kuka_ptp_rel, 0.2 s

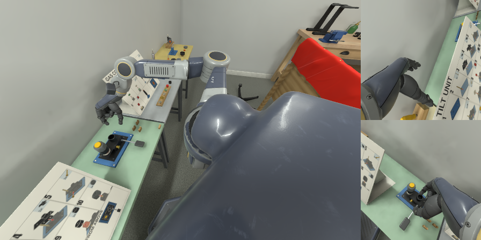R joints 63 95 -86 97 112 -58 -1, 483 -181 227, -19 22 -96, 81 58 -3, 25, tips 15 19 124, 15 75 125, 6 43 74, -10 40 66, -21 39 60. L joints 83 79 -44 110 92 -99 3, 387 345 325, 0 0 -100, -94 35 0, 96, tips 15 12 123, 21 -106 124, 4 -106 125, -13 -107 122, -28 -104 102. Torso joints 567. Base. Head -57 50. Camera 74 -64 624, 34 -54 -77, -84 -54 0

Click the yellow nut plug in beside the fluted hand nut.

END
